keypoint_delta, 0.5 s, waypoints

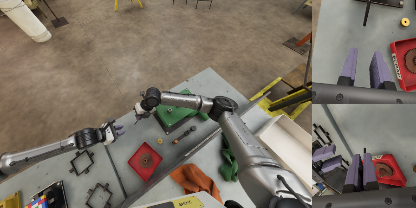R -101 577 192, -49 82 -29, 77 57 30, 4. L -196 597 119, 61 71 35, 50 0 -87, 24. Base. Camera 754, 0 90 43, 100 0 0

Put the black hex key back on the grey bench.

R483536484479473484466473483 L500500500 B500500500
